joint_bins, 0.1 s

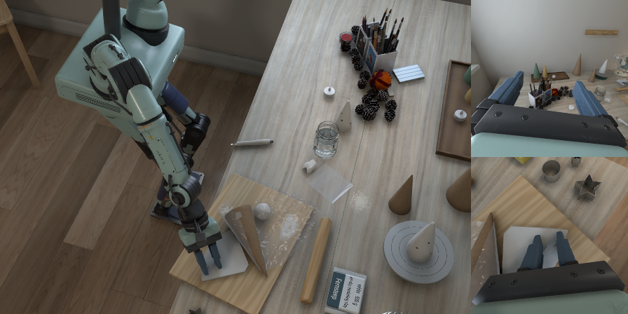R joints 36 33 -7 86 -44 8 -138, 395 -606 29, 40 -41 -82, -71 -70 0, 28. L joints 20 -25 -9 136 109 44 28, 341 302 386, 97 -21 -8, -22 -96 -16, 94. Torso joints 280. Camera 676 -1213 1435, -19 55 -81, 95 30 -2

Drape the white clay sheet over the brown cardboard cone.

128 128 128 128 128 128 128 68 128 128 128 128 128 128 128 255 128
